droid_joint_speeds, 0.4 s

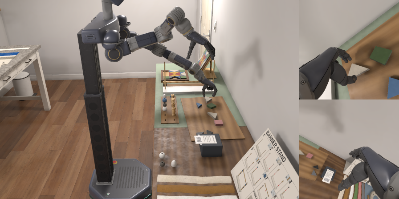R joints -8 107 63 75 -64 -101 -55, 545 -404 537, 3 0 -100, 100 -9 3, 96, tips 15 -12 123, 21 106 124, 4 106 125, -13 107 122, -28 104 102. L joints 10 61 -85 31 42 -37 46, 698 132 53, 0 1 -100, -100 -6 0, 51, tips 15 -14 124, 23 -79 126, 6 -80 125, -10 -40 66, -21 -39 60. Torso joints 758. Base. Camera 351 -1777 1009, -4 89 -46, 100 3 -4

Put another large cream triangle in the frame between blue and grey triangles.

[0.00, 0.00, 0.00, 0.00, 0.00, 0.00, 0.00, 0.00, 0.000, 0.000, 0.000, 0.000, 0.000, 0.000, 0.000, 0.000, 0.000, 0.000, 0.000, 0.000, 0.000, 0.000, 0.000, -0.07, -0.07, 0.03, -0.16, 0.00, 0.14, -0.02, 0.47, 0.000, 0.000, 0.000, 0.000, 0.000, 0.000, 0.000, 0.000, 0.000, 0.000, 0.000, 0.000, 0.000, 0.000, 0.000, 0.000, 0.000, 0.000, 0.000]
